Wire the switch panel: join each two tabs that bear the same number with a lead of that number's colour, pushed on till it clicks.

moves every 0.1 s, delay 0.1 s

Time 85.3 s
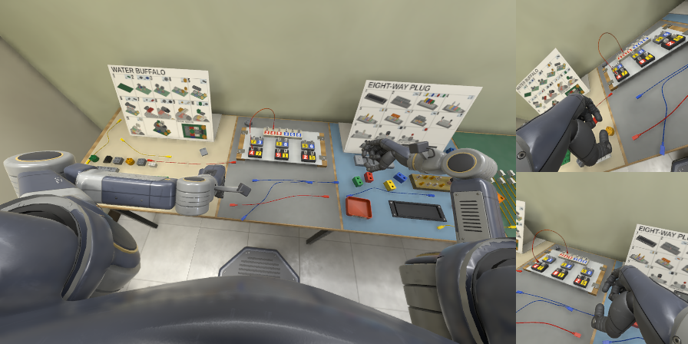C560 R586626333450587505510500599013t517528607i518566608m506543574r490540566l479539559e606606230 L469640316500600500501500400008t518469606i518437608m507456575r490460566l478461559e391582296

L501548499e506519495
L500543499e506516496
L500537499e505513498
L500526499
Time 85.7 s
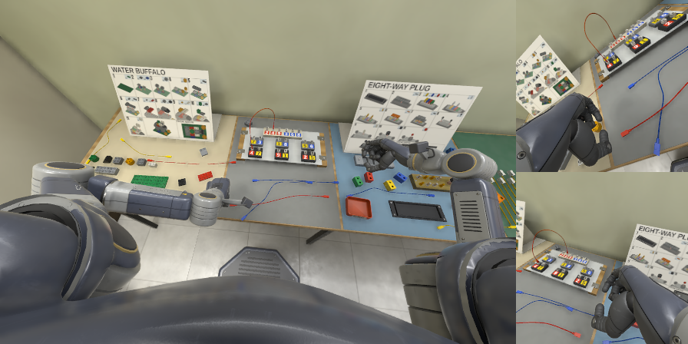C560 R586626333450587505510500599013t517528607i518566608m506543574r490540566l479539559e606606230 L469664316500600500501500400008t518469606i518437608m507456575r490460566l478461559e394591294

L499516499
L499507499
L499502499
hold
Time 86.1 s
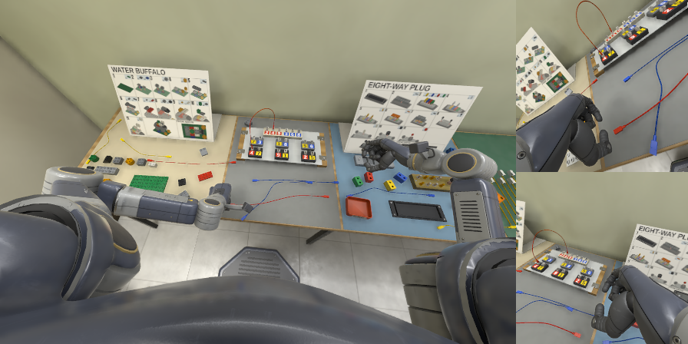C560 R586626333450587505510500599013t517528607i518566608m506543574r490540566l479539559e606606230 L469670316500600500501500400008t518469606i518437608m507456575r490460566l478461559e395592293

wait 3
L501499499
L501499500
hold
hold
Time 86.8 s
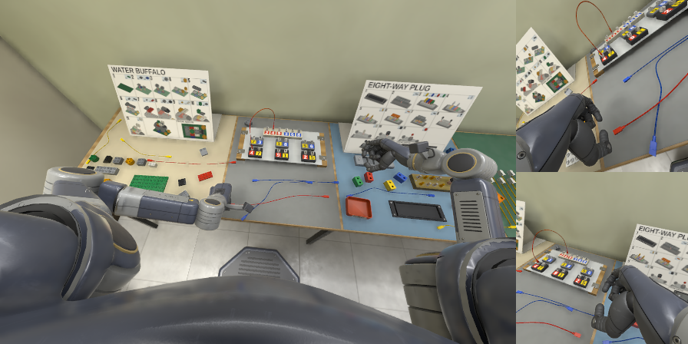C560 R586626333450587505510500599013t517528607i518566608m506543574r490540566l479539559e606606230 L469670316500600500501500400008t518469606i518437608m507456575r490460566l478461559e395593293

hold
L502503499
L504507499
L507512499
L509517499
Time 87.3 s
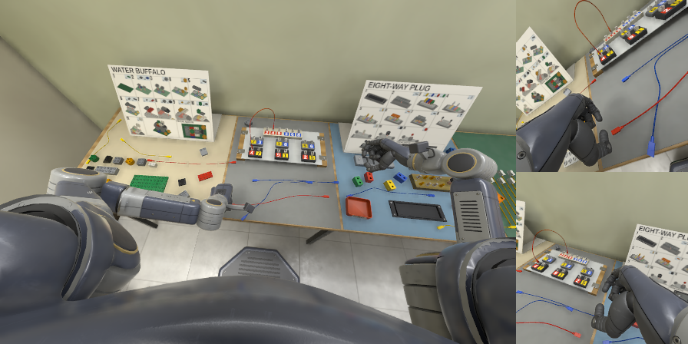C560 R586626333450587505510500599013t517528607i518566608m506543574r490540566l479539559e606606230 L471672316500600500501500400008t518469606i518437608m507456575r490460566l478461559e398595293

L509520499
L508520499
L505517500
L502513500
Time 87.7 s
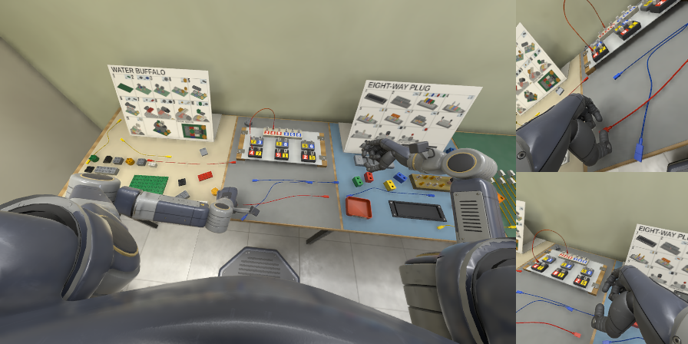C560 R586626333450587505510500599013t517528607i518566608m506543574r490540566l479539559e606606230 L474681316500600500501500400008t518469606i518437608m507456575r490460566l478461559e402601293

L501509499
L500505499
hold
hold
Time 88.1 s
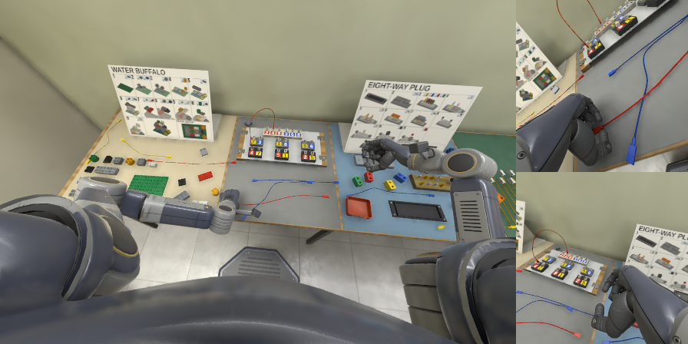C560 R586626333450587505510500599013t517528607i518566608m506543574r490540566l479539559e606606230 L475684316500600500501500400008t518469606i518437608m507456575r490460566l478461559e403602292

Lt500496500i501504500
Lt500495500i501505500
hold
Li500505500
Li500505500
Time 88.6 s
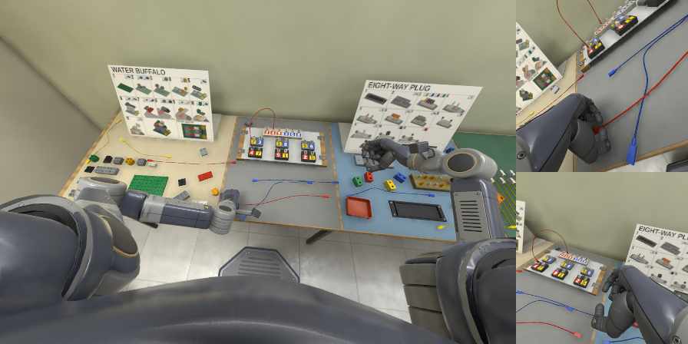C560 R586626333450587505510500599013t517528607i518566608m506543574r490540566l479539559e606606230 L475684316500600500501500400001t518465606i519441608m507457575r490460566l478461559e403602292

Lt500499500i500505500
Lt500498500i501505500
Lt500497500
Lt500497500
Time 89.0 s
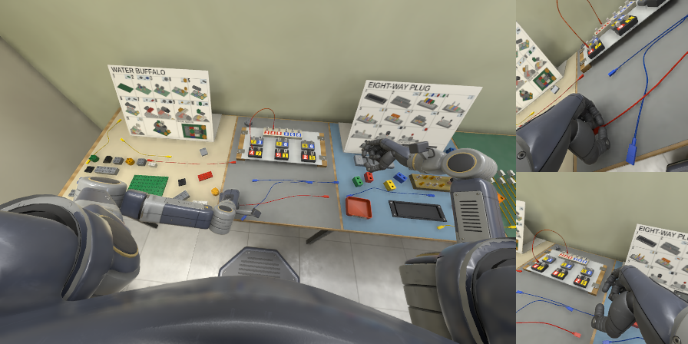C560 R586626333450587505510500599013t517528607i518566608m506543574r490540566l479539559e606606230 L475684316500600500501500400000t518464607i519447608m507457575r490460566l478461559e403602292

Lt500499499i500501499m500500499
Lt500498497i500503497m500500497r500500498l501500498
Lr500500497
Lt501495498i501505498m500500497l501500497
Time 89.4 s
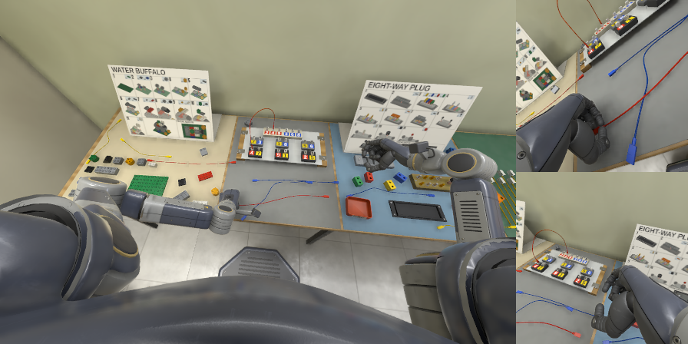C560 R586626333450587505510500599013t517528607i518566608m506543574r490540566l479539559e606606230 L475684316500600500501500400000t517463606i519447607m507456573r490460565l479461558e403602292

Li501505498m500500497r500500497
Lm500500497r500500497l501500498
Lt501495498i501506497m500500497l501499498
Lm500500497r500500497l500499498
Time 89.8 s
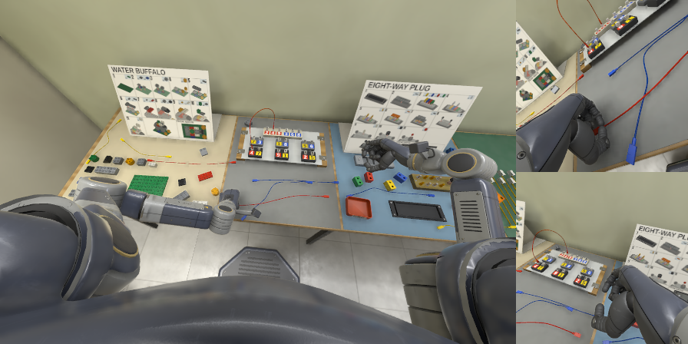C560 R586626333450587505510500599013t517528607i518566608m506543574r490540566l479539559e606606230 L475684316500600500501500400000t518463606i519448608m507456569r490460561l479461556e403602292

Lm500500497l500500498
L499499499m500500497r500499497l500500498
L499498499
L500496500t500495497m500500497r500499498l500499498e500497504
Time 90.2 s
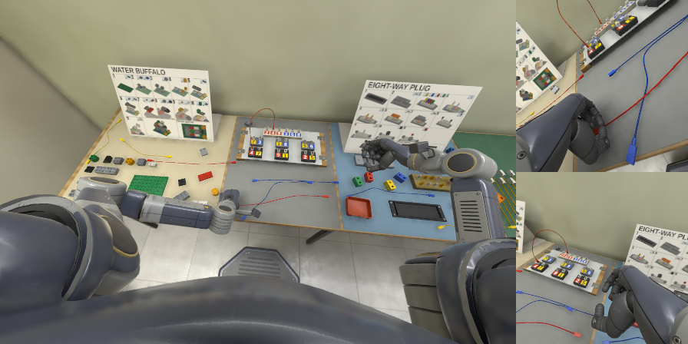C560 R586626333450587505510500599013t517528607i518566608m506543574r490540566l479539559e606606230 L475684316500600500501500400000t518463606i519448608m507456566r490460559l479460553e403602292

L500494500
R499498499 L501490500m500499498r499499499
R499497499 L504487501500500499500
R500496499 L507483502500501499500r499499499l500499499
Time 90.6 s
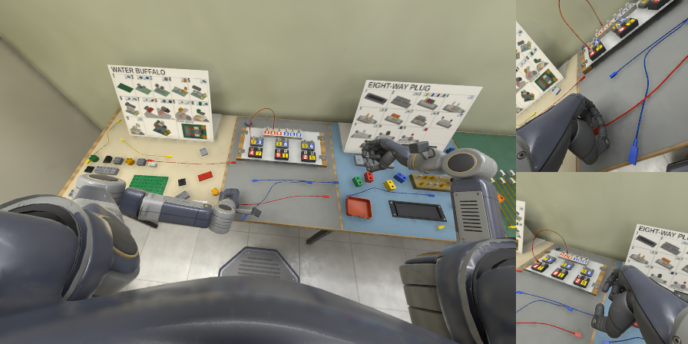C560 R586625333450587505510500599013t517528607i518566608m506543574r490540566l479539559e606606230 L476680316500600500501500400000t518463606i519448608m507456563r490459557l479459552e402601294

R500496499 L509478503500501499500
R500495499 L512473505500501499500
R500493498 L515470507500501499500r500499499e505496510
R500492498 L518466507500501498500e508496512
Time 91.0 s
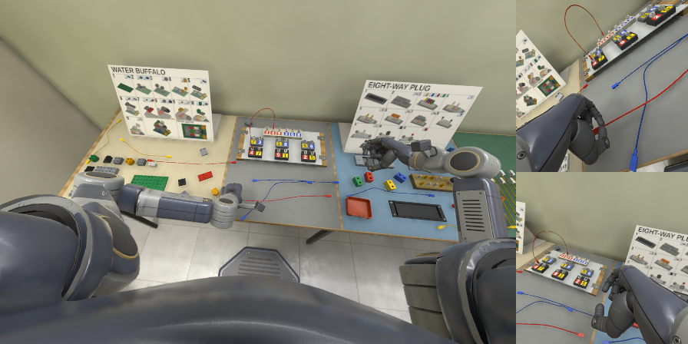C560 R586624333450587505510500599013t517528607i518566608m506543574r490540566l479539559e607605230 L481670318502600500500500400000t518463606i519448608m507455563r490458556l478458551e404599296

R499491499 L521463508500501498500e510498512
R499490499 L523460509500502498500e514499513
R500489499 L525458510500502498500e518498516
R500488499 L526456511500501497500e522497519
